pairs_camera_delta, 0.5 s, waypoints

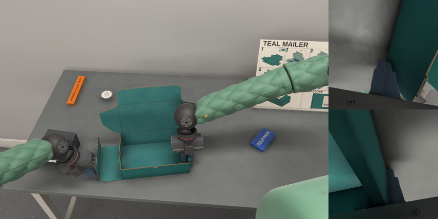R 87 205 1058, 5 88 48, 99 -9 6, 14. L -254 236 1026, 44 58 68, 89 -37 -26, 0. Base. Camera 933, -1 -68 -73

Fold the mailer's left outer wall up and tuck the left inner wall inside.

R: position x=+0 y=+4 z=+2 rotation rx=-1.4 ry=+0.0 rz=-0.2 grip=-1 | L: position x=+41 y=-48 z=-45 rotation rx=-3.9 ry=-4.7 rz=+6.1 grip=+40 | base forward=+0 left=+0 turn_left=+0.0
